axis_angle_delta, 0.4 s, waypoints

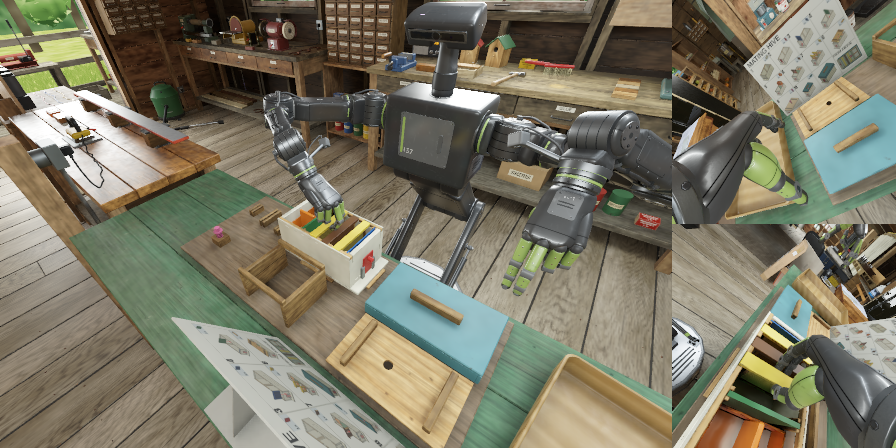R 456 -72 137, 1 0 -100, 4 100 0, 19, tips 15 28 124, 24 62 125, 6 62 125, -9 41 61, -21 40 55. L 451 365 252, 0 0 -100, -100 1 0, 96, tips 15 12 123, 24 -105 124, 6 -106 125, -10 -40 66, -21 -39 60. Base. Camera 917 359 646, -58 -51 -63, -64 77 -4

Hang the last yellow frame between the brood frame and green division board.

right position: -0.1 -0.8 1.4; rotation: 0.03 -0.02 -1.00 1.0; gripper: 2.6; thumb: 0.0 -0.4 0.0; index: 0.0 0.4 0.0; middle: 0.0 0.5 0.1; ring: 0.0 0.0 0.0; little: 0.0 0.0 0.0
left position: 1.6 -0.2 -1.5; rotation: -0.07 -0.02 1.00 7.7; gripper: 6.2; thumb: 0.0 -2.1 0.1; index: 0.0 2.4 0.1; middle: 0.0 2.2 0.0; ring: 0.0 0.0 0.0; little: 0.0 0.0 0.0
base: 0.0 0.0 0.0
